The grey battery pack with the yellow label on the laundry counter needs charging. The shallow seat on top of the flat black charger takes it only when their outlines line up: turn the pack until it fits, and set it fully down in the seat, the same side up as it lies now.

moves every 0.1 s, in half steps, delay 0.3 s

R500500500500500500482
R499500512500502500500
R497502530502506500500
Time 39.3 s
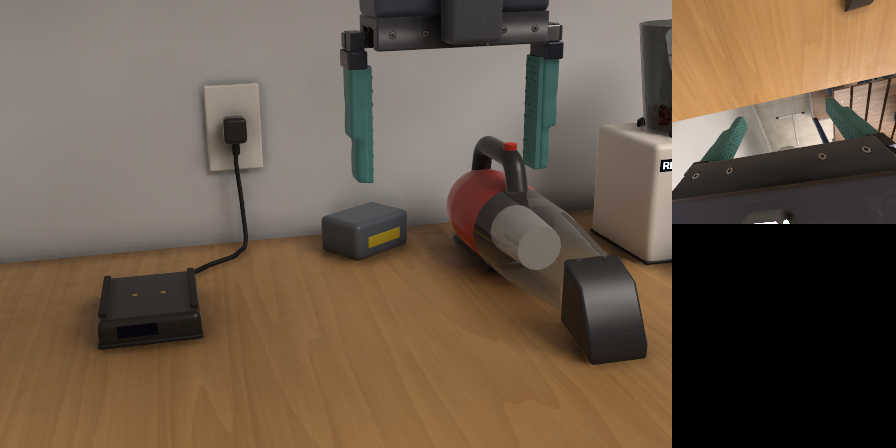C518 R520535387500600500598500521110e632428358

R494506561504512500500
R492508585508518497500
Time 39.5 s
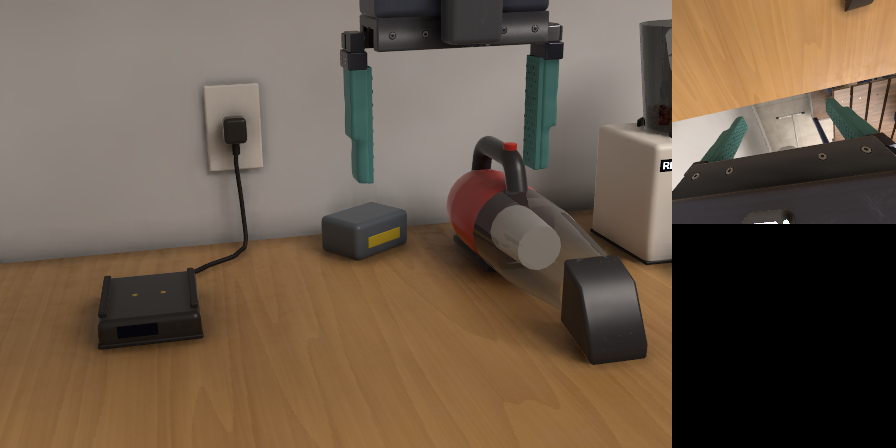C518 R520535387500600500598500521110e632428358

R490512607508524497500
R488512622510526497500
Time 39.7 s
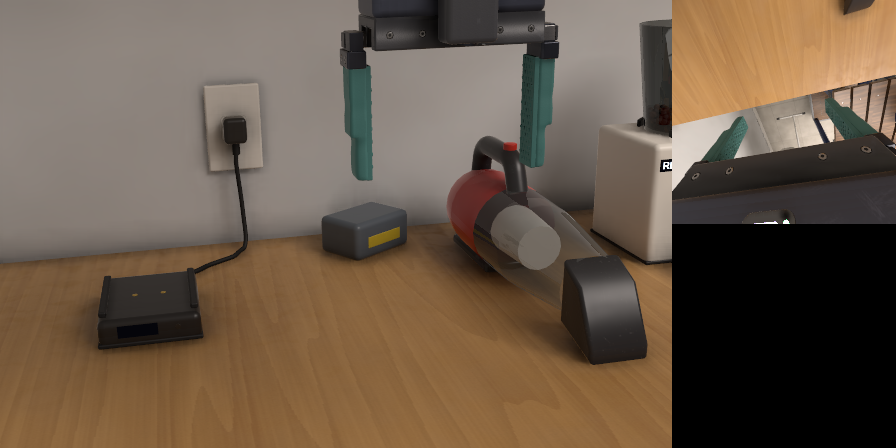C518 R520535390500600501598500519098e631428359

R489514634510528497500
R487516636512528497500
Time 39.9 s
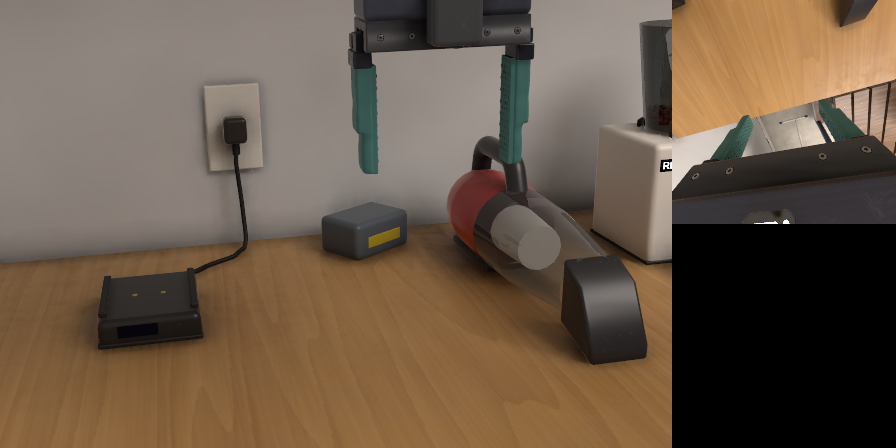C518 R519536398501600503599498513092e629429360

R489518638512530497500
R487518636512528497500
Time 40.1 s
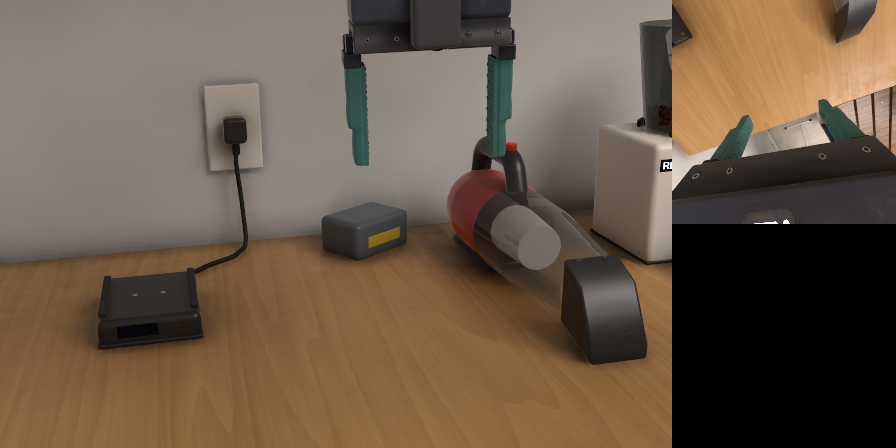C518 R518538409502600505600497505092e625430363

R487520636510528497500
R487520636510528497500
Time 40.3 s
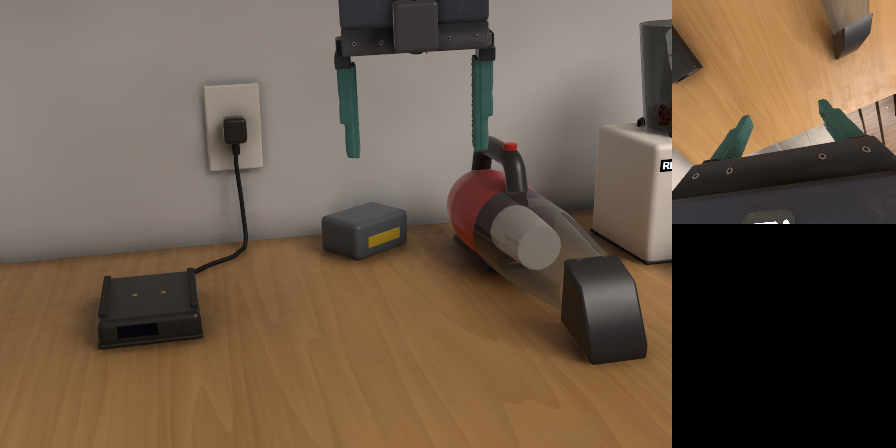C518 R517539421504600508600496496092e620432367

R489522636510528497500
R489522636512528497500
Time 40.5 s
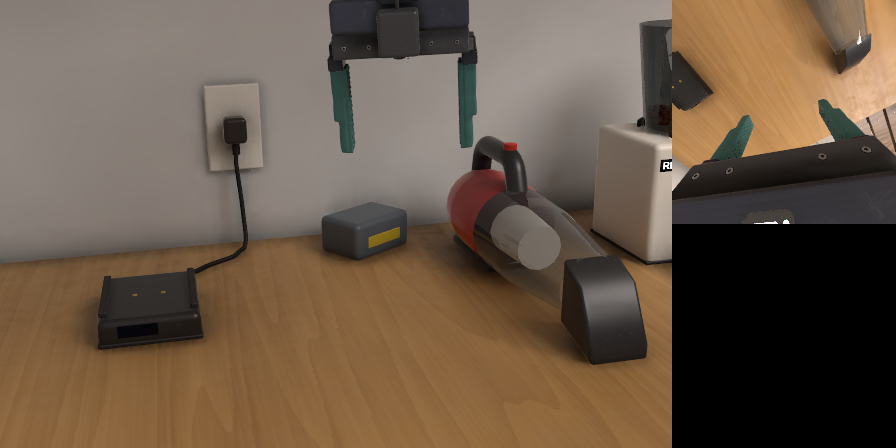C518 R515541434506599511599496487092e615435371

R489526634512528497500
R487528632512528497500
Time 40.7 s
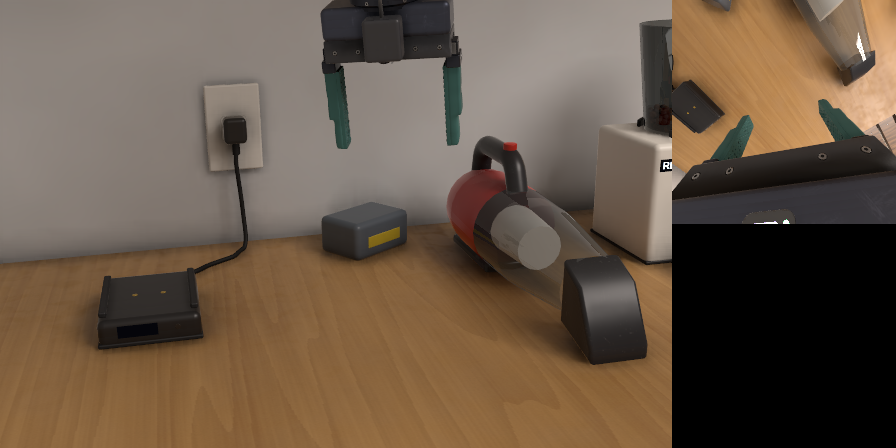C518 R514543446508599513597495478092e610438375

R489530634512528497500
R489532634512528499500
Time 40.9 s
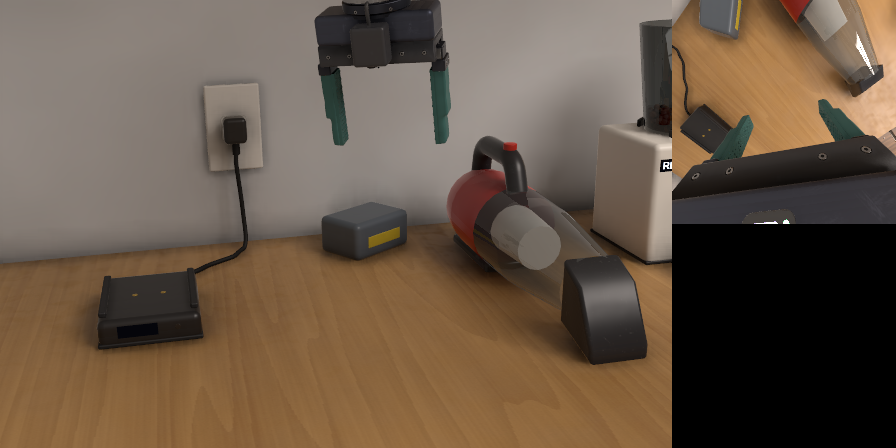C518 R513545458510598515595495469092e604442380

R489536632510528499500
R490540630510528497500
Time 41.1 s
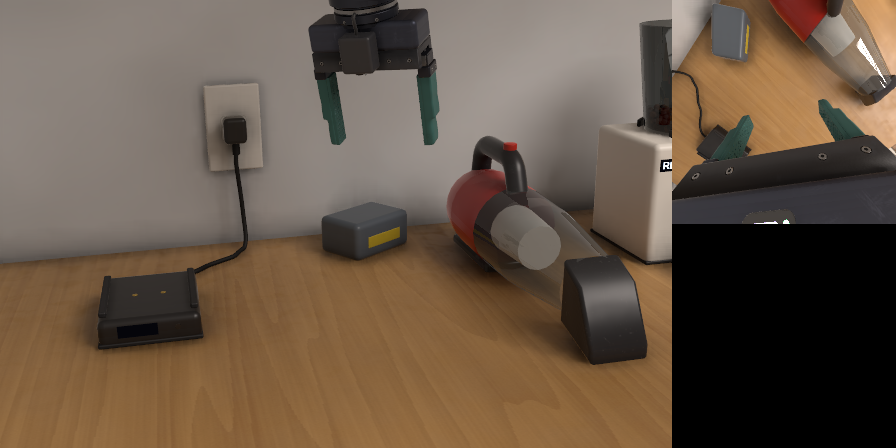C518 R512547470513598518592495461092e599447385

R488550626510528497500
R490556622512528497500
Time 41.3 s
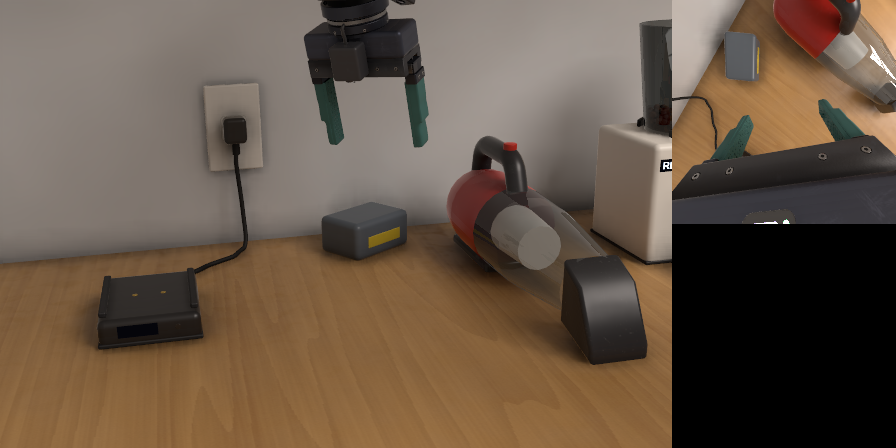C518 R511550482515597520588496452092e593453391

R492564607512526497500
R492568587510522497500
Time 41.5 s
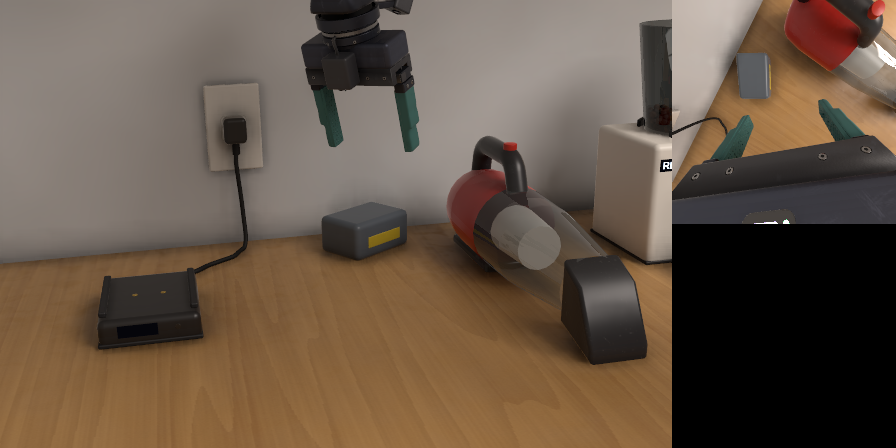C518 R510554494518596521583496445092e588460397

R496562559508518499500
R497552534506512499500
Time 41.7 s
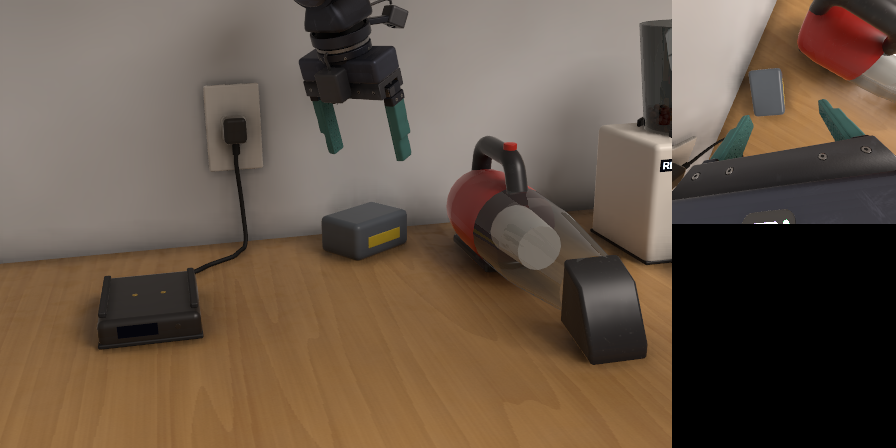C518 R509559504521595522578498437092e582468403

R499534514
R501522506
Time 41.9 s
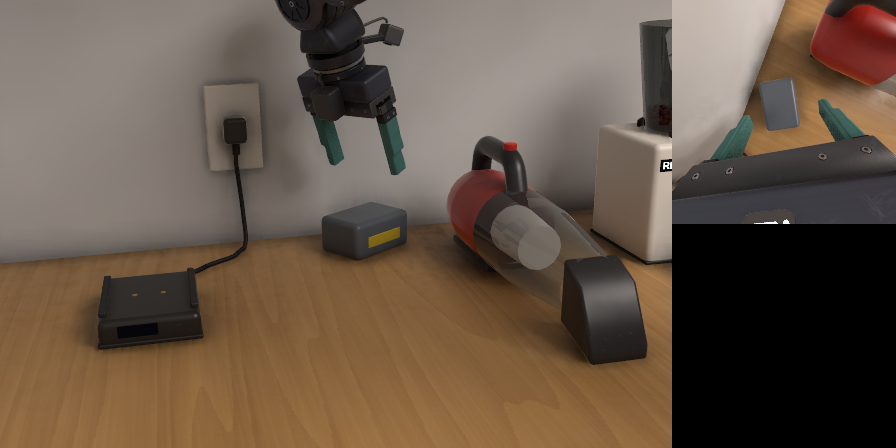C518 R508565512523594523573499432092e578476409

R500510500500502500500
hold
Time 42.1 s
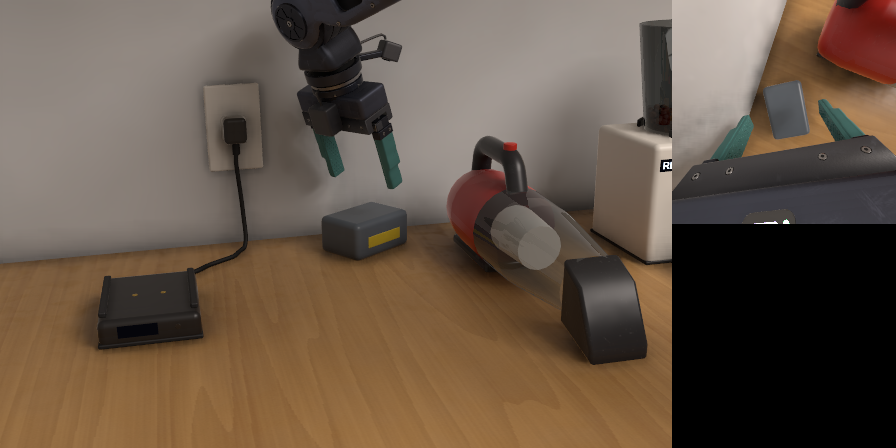C518 R508570515524594524571500429092e575480411

hold
hold
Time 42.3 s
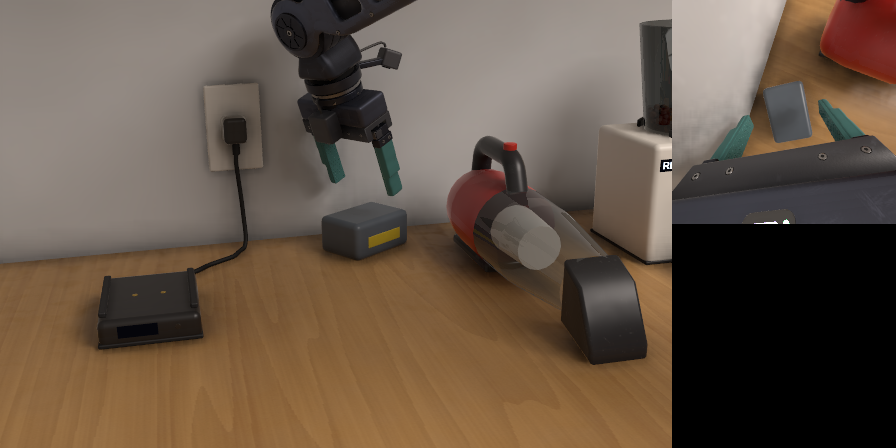C518 R508571515524594524571500429092e575482412

R500518500
R502538500
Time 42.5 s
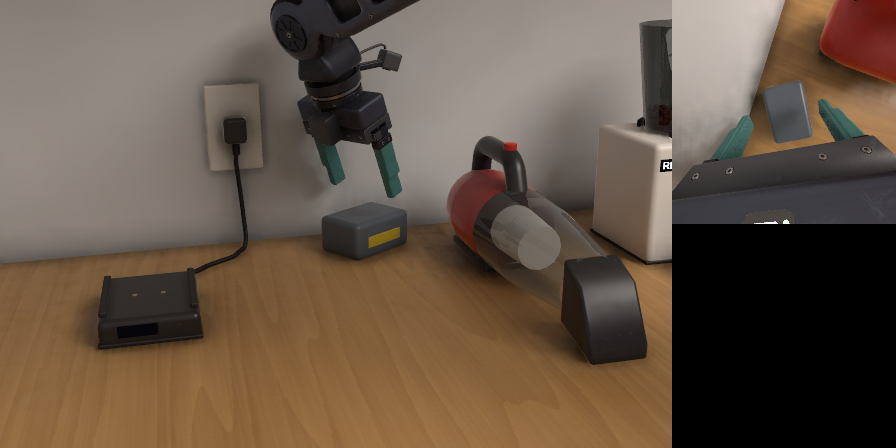C518 R508572515525594524570500429092e574482412

R504562500
R504568498
R500564498
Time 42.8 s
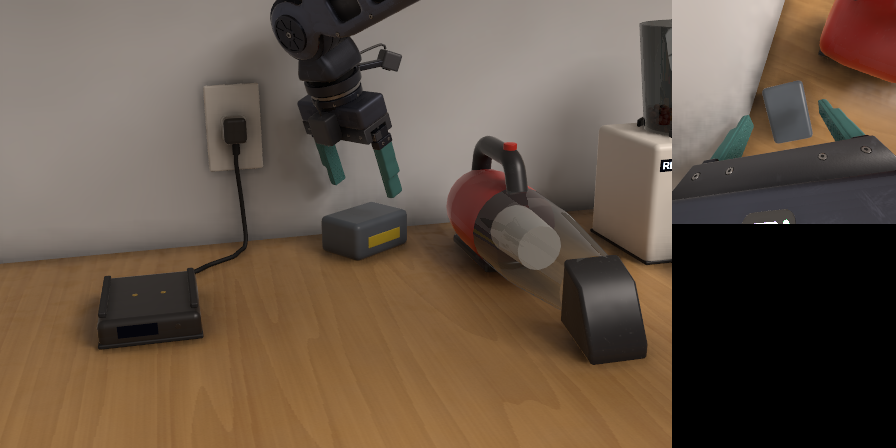C518 R508572515525594524570500429092e574482412

R500552498500502500460
R500534500500502500460
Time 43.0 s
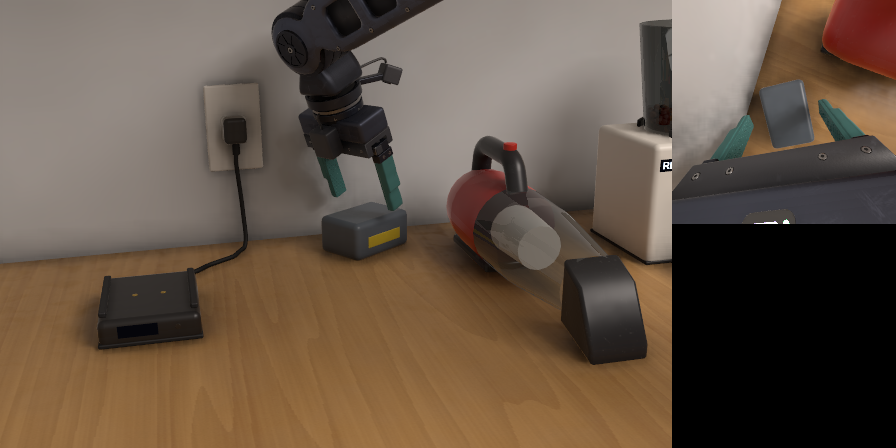C518 R508577515525594524570500429092e573484412

R500520500500500500460
hold
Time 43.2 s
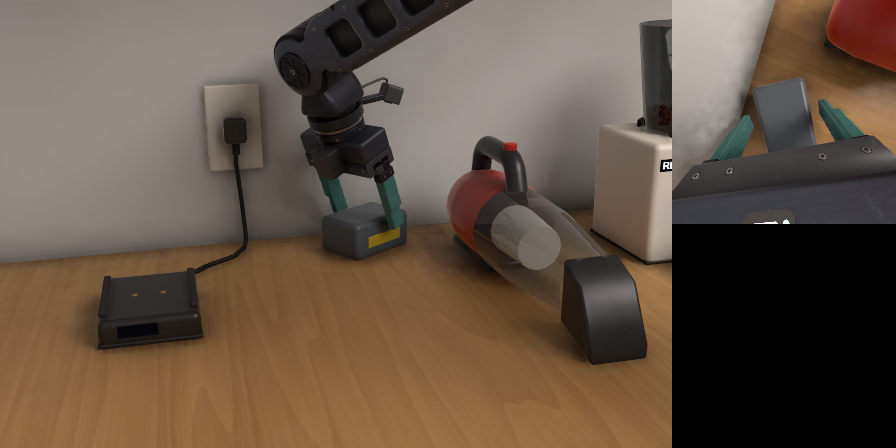C518 R509584515525594524570500429092e572486413

R500502500500500500460
R500502500500500500490
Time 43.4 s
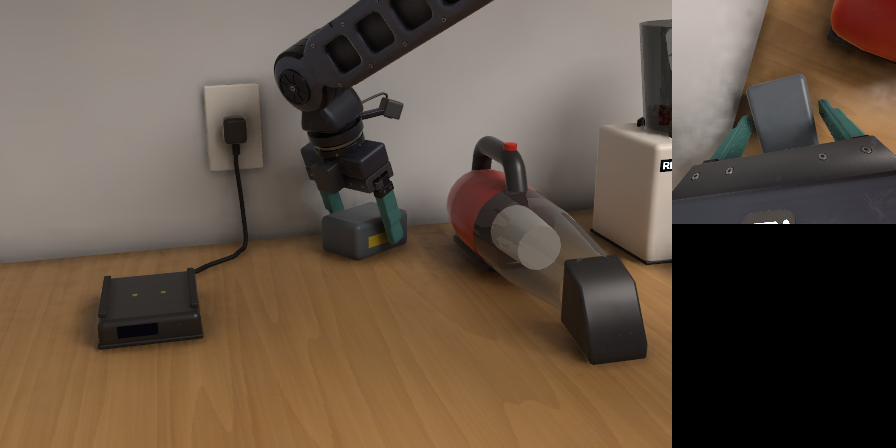C518 R509588515525594523569499428092e571488413

R500502500500500500490
R500502500500500500490
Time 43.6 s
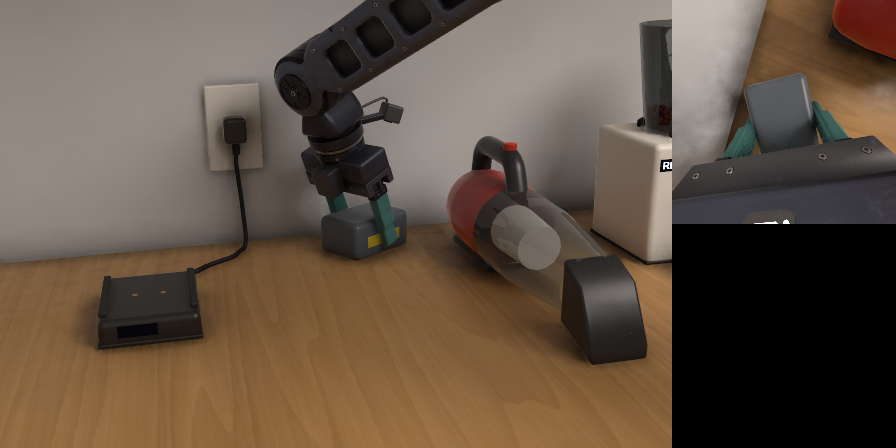C518 R508588515525594524570500428070e571488413

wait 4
R500486500500498500500
R498466498500492500500
R489438491500484500500
R476418480500474500500
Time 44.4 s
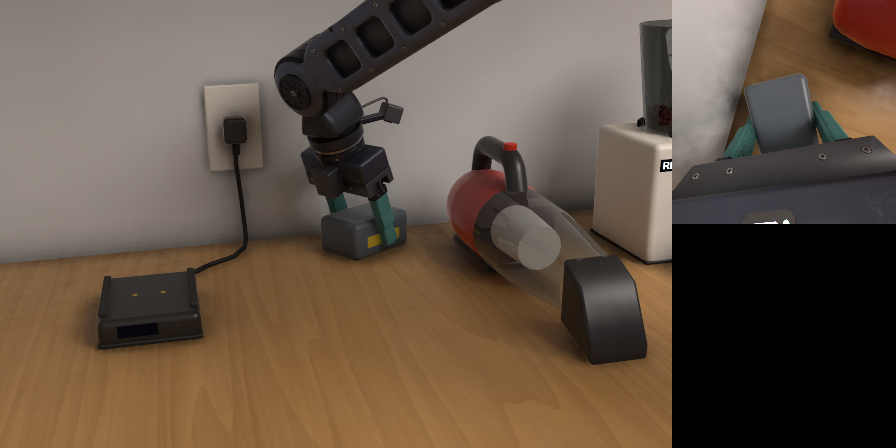C518 R508588515525594524570500428070e571488413

R454412462500466500500
R434416444500462500500
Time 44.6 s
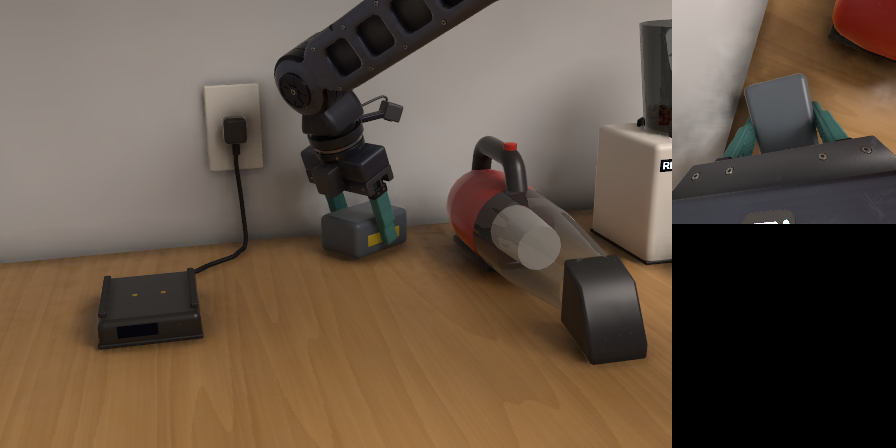C518 R508587515525594524571500429070e572487413

R417438428500462500500
R408458419500460500500
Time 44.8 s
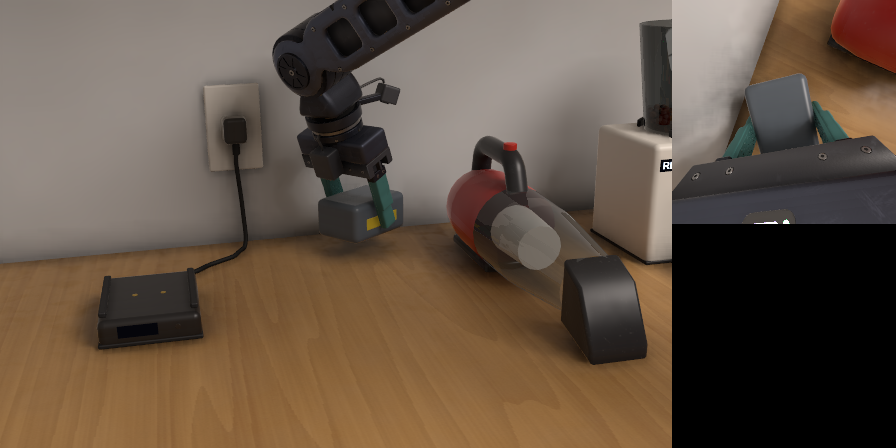C518 R507580514523594526575500434070e573483411

R403478415500460500500
R401486413500460500500
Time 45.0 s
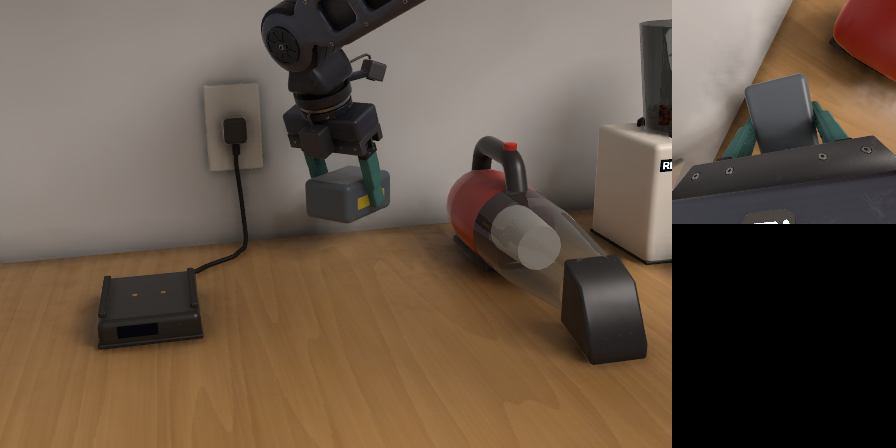C518 R502573509519594528583500444070e574479408

R401494411500460500500
R401498411500460500500
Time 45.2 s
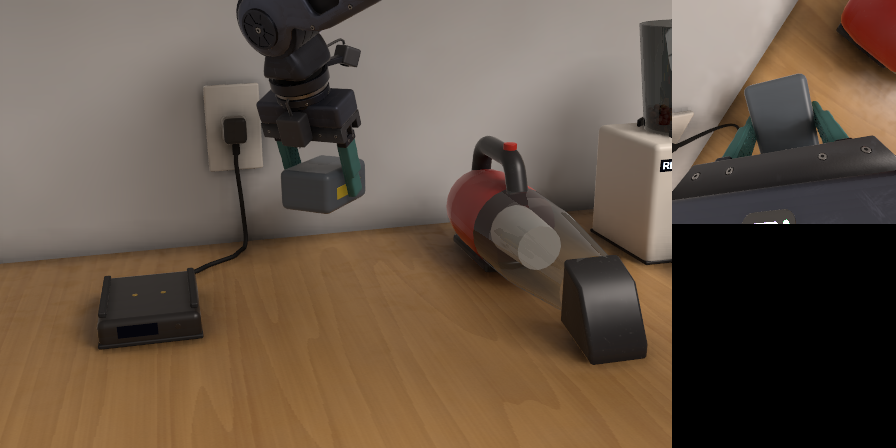C518 R493569502516594530589499454070e573477404

R401498411500458502500
R401500411500460502500
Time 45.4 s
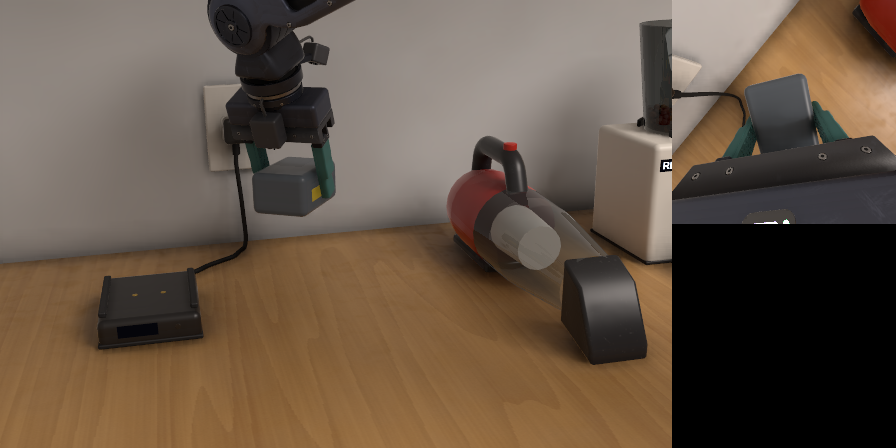C518 R485567494512594532594499466070e572477401

R401504411500460500500
R405512415500460500500
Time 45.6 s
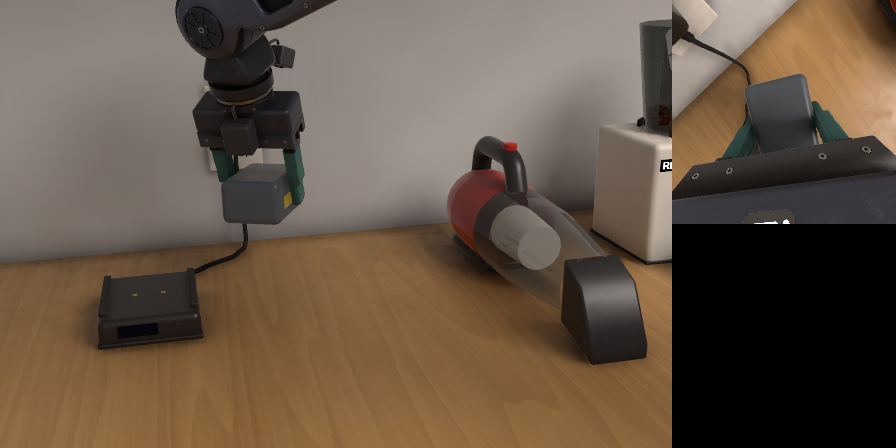C518 R476567486508594533598499478070e570478397

R416522424500462500500
R430528437500468502500
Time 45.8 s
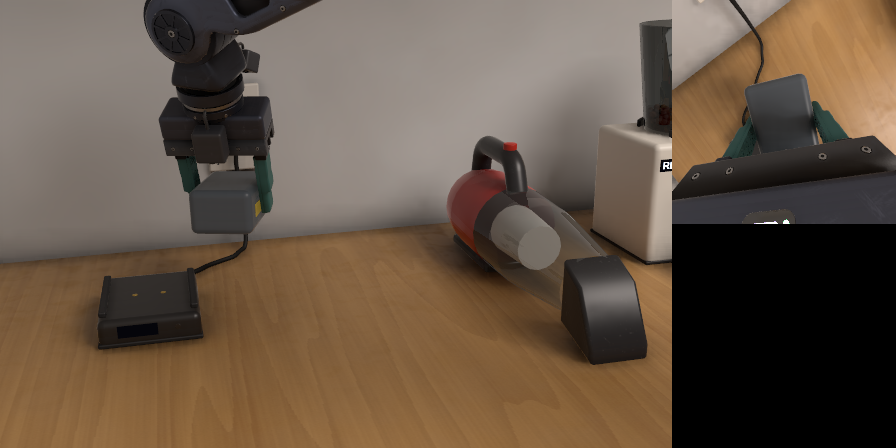C518 R467567478503594534600500491070e568478395

R451534454500476500500
R469534471500484500500
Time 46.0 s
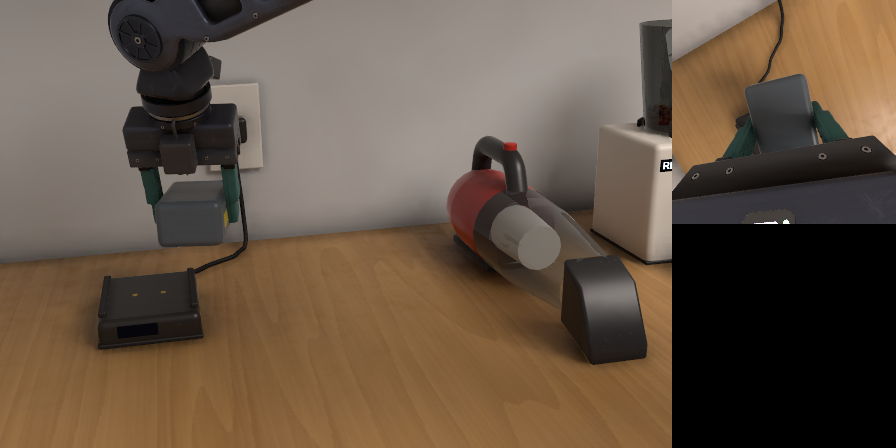C518 R458569470500594534600499503070e565481392

R487524487
R496514496
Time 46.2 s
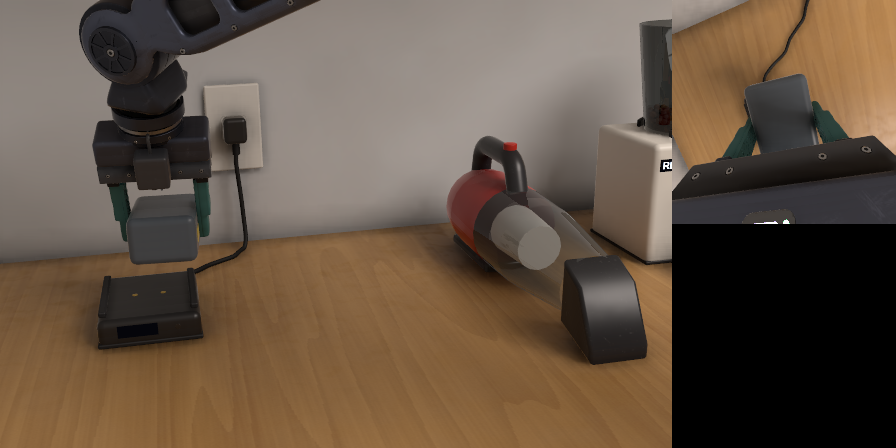C518 R451571464495594534599500514070e563483391

R500506500
hold
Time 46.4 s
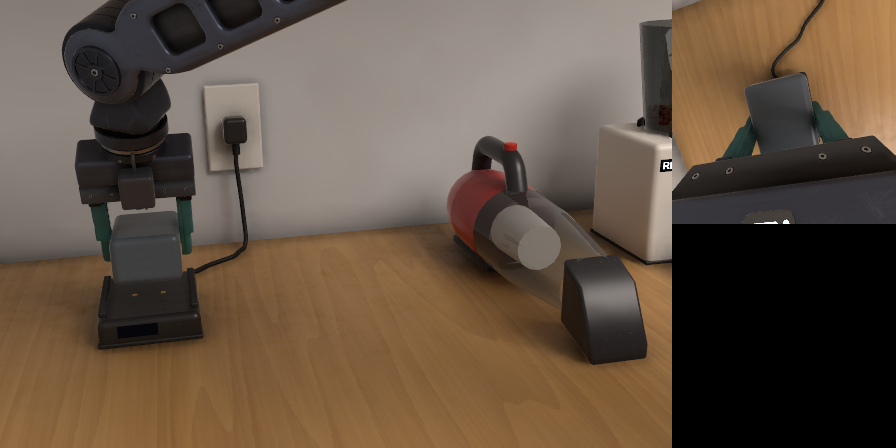C518 R448575461494594534598499520070e561485390

hold
hold
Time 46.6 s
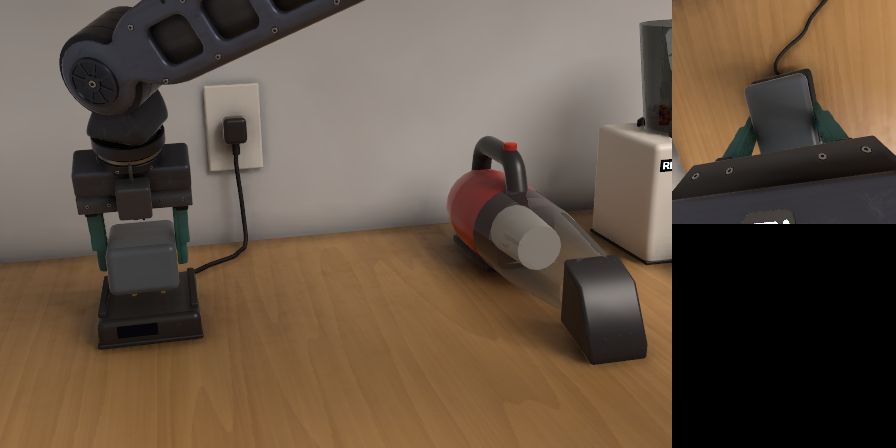C518 R447576461493594534598500521070e560486390

hold
R502502500
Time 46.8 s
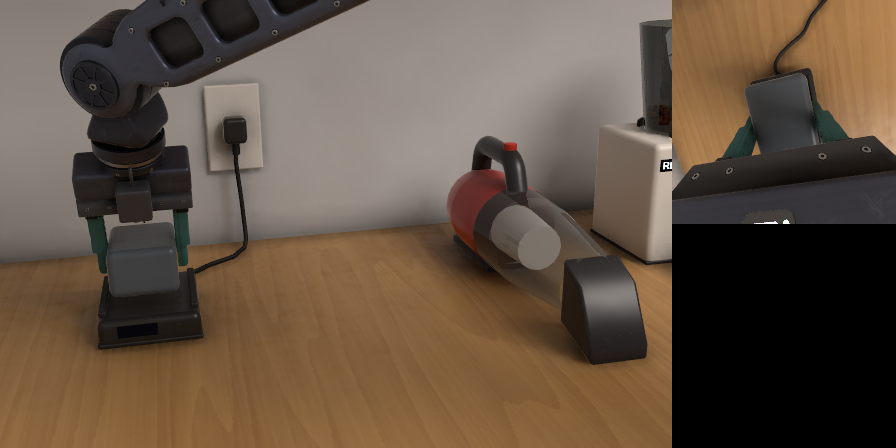C518 R447577461493594534598500521070e560486390

R502506500
R502510502
R502510500
R502510500
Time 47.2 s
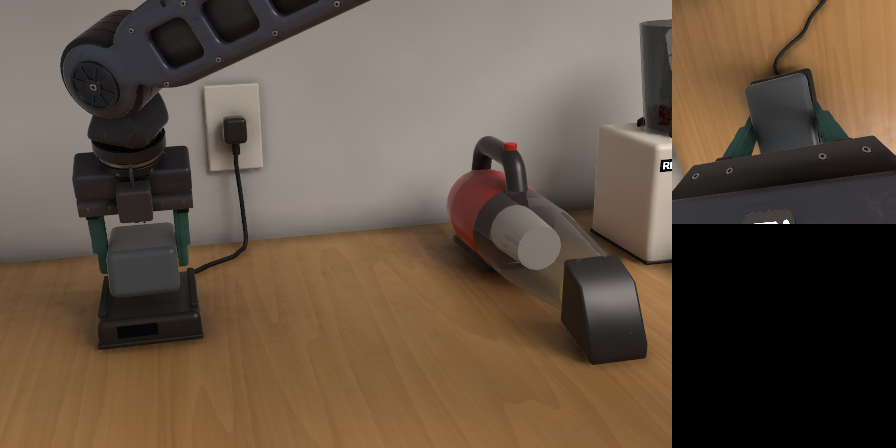C518 R447577461493594534598500521070e560486390

R500510500
R500512500
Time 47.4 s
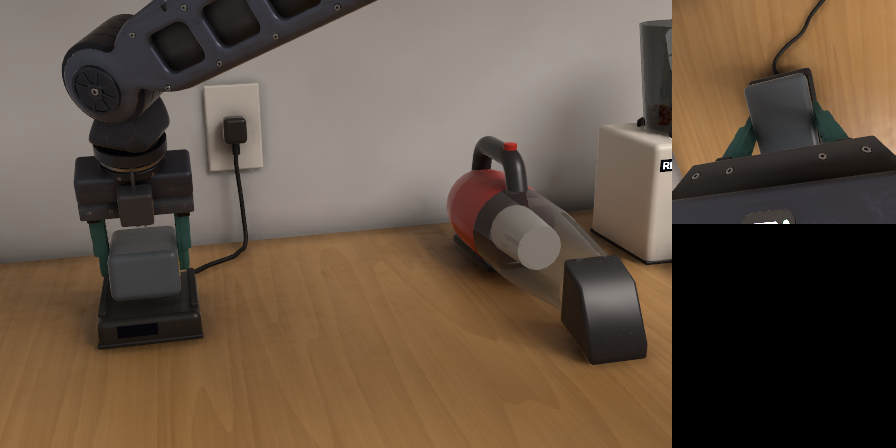C518 R447578461493594534598500521070e560486390

R500512500
R500508498
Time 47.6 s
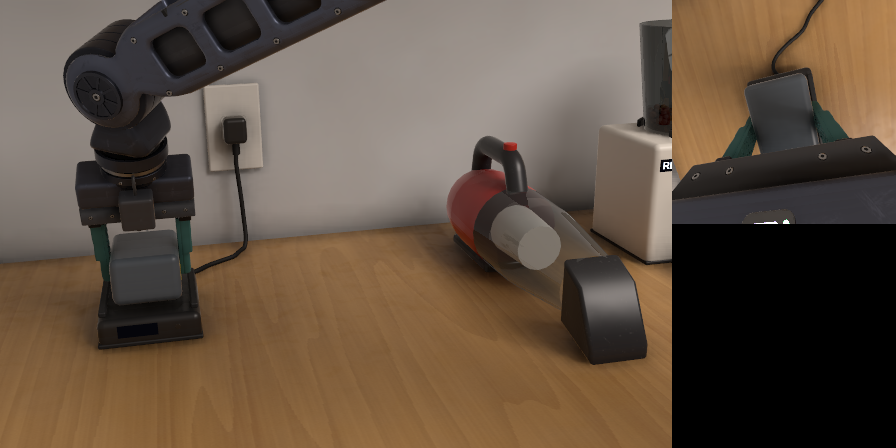C518 R448579461493594534598500521070e560486391

R500496500
hold
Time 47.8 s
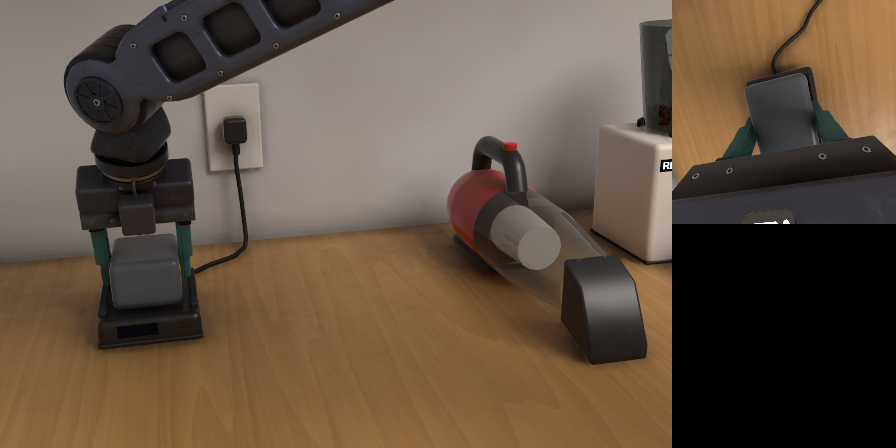C518 R448581461493594534598500521070e560487391

hold
hold
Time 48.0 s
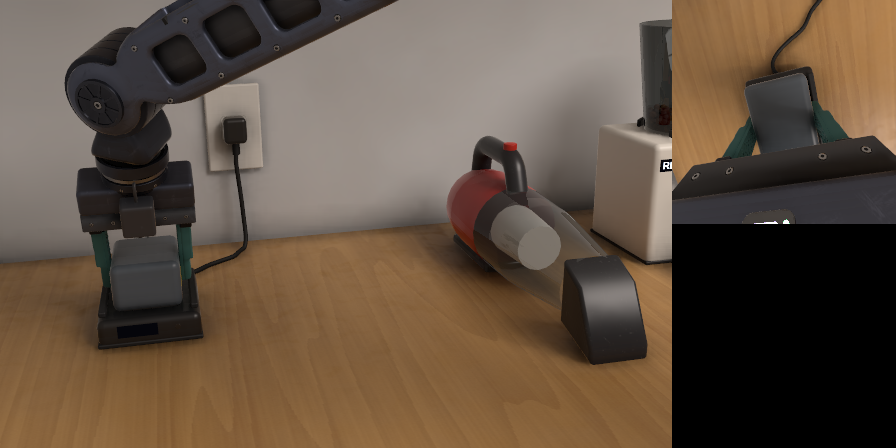C518 R448581461493594534598500521070e560487391

hold
hold
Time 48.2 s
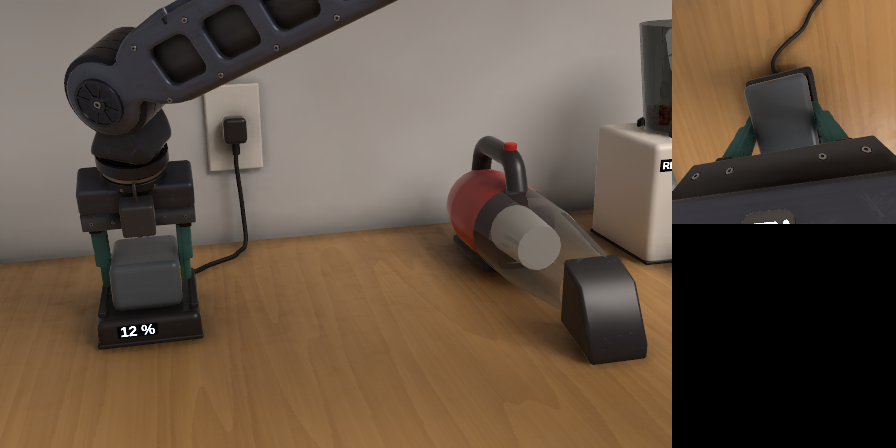C518 R448581461493594534598500521070e560487391

R500500500500500500529
hold
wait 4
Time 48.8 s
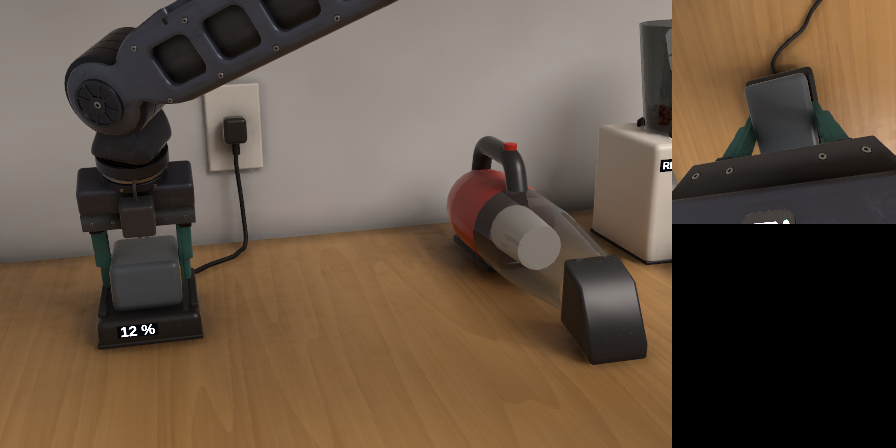C518 R448581461493594534598500521070e560487391

R502492496
R501476492
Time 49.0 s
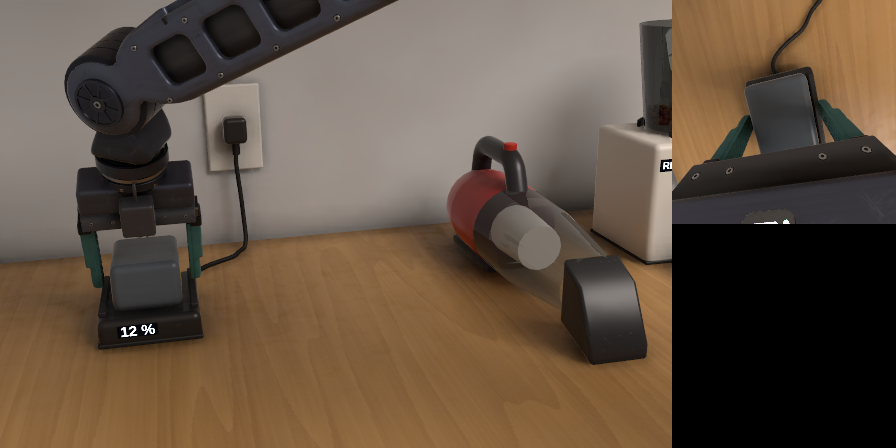C518 R448581461493594534598500521099e560487391

R504452482
R505424473
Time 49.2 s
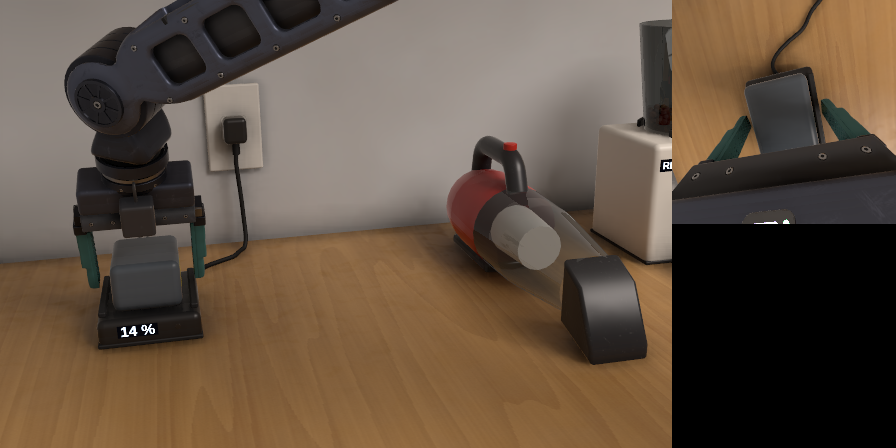C518 R448581461493594534598500521099e560487391

R512404463
R526396453
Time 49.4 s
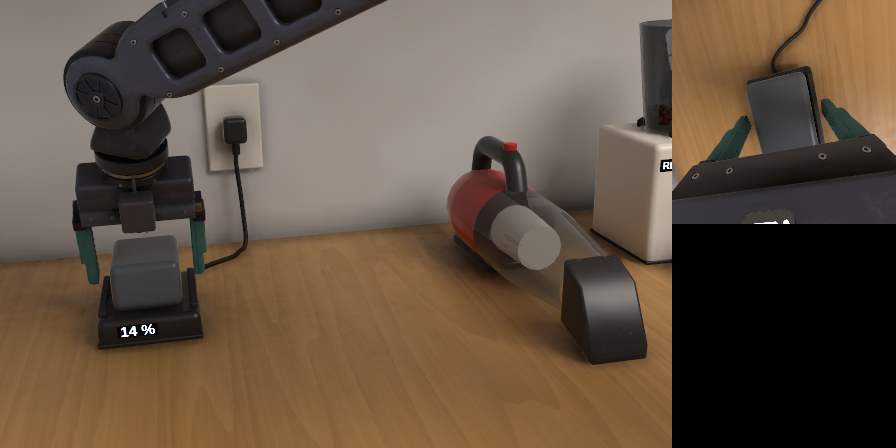C518 R448578460493594534598500521099e560486390

R539408450
R548428453
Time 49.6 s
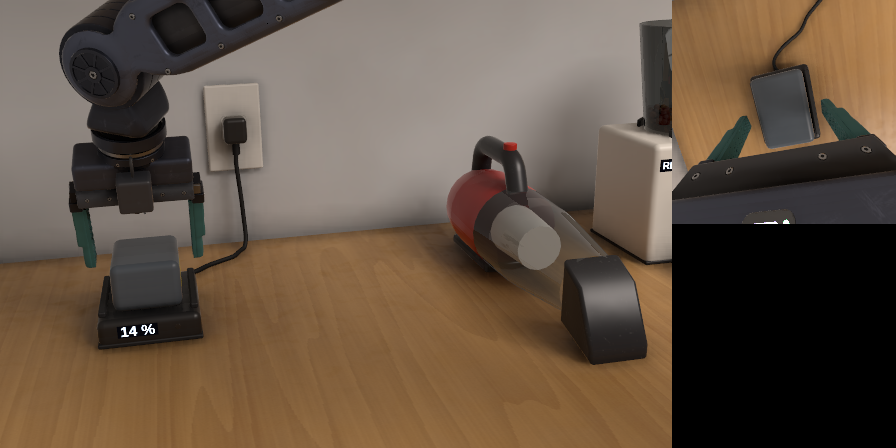C518 R448571458493594534598500521099e562483389

R543452464
R532472475
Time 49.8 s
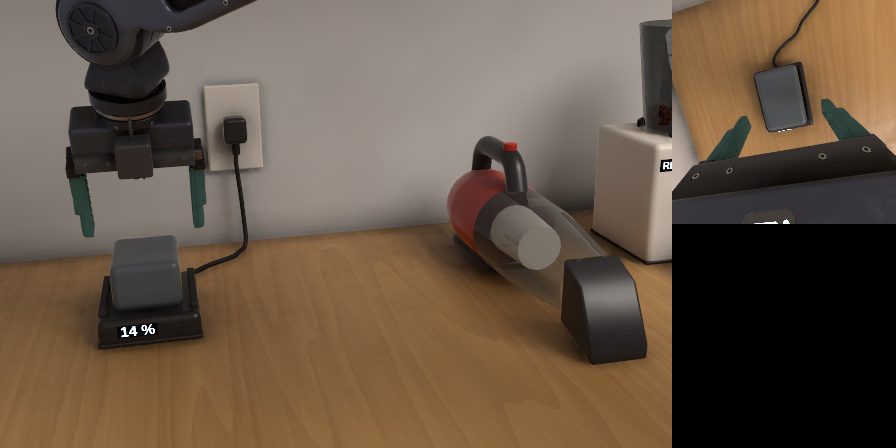C518 R451562453493594534598500521099e565477386

R519486484
R509494493
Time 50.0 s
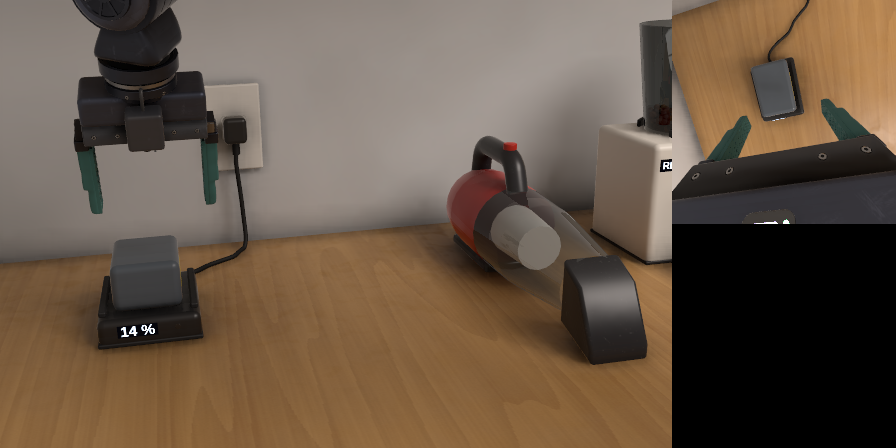C518 R455556449493594534598500521099e570470382

hold
hold
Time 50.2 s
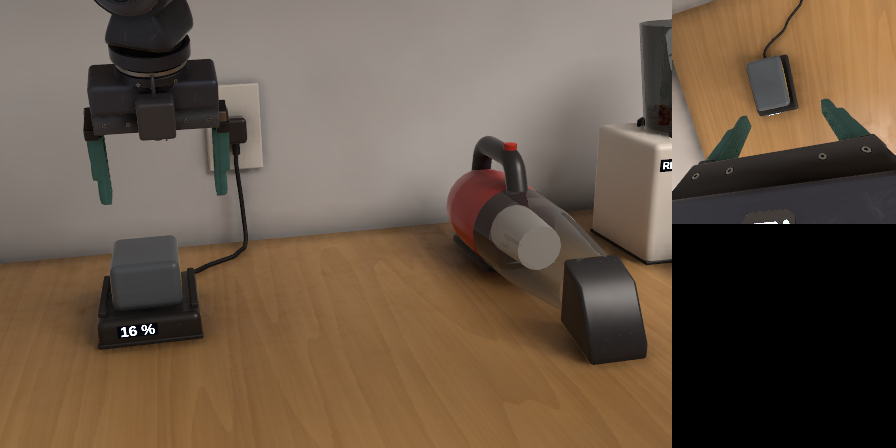C518 R458554447493594534598500521099e573466380

hold
hold
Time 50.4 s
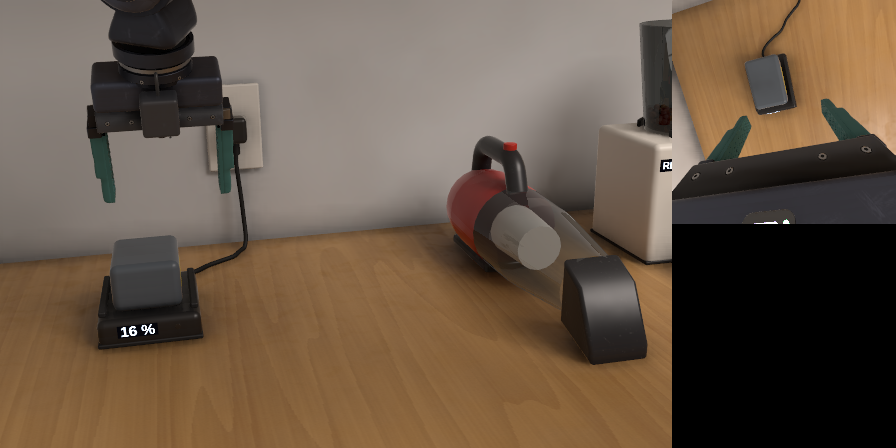C518 R459553447493594534598500521099e574465380

hold
hold
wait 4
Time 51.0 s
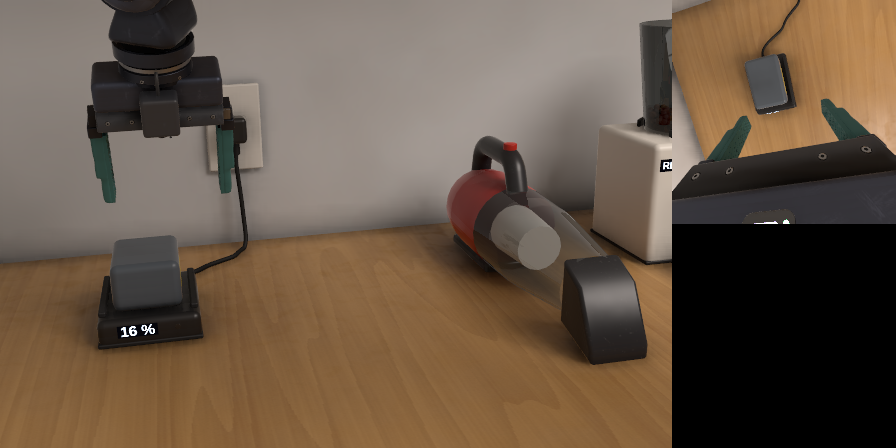C518 R459553447493594534598500521099e574465380

hold
hold
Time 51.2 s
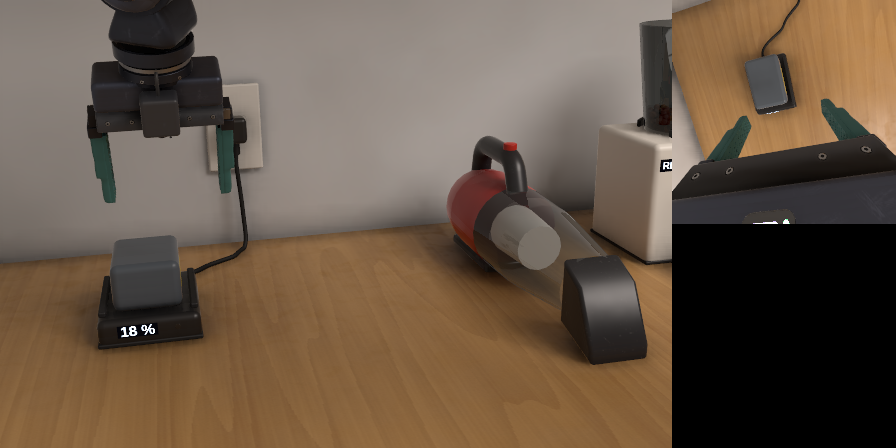C518 R459553447493594534598500521099e574465380

hold
hold
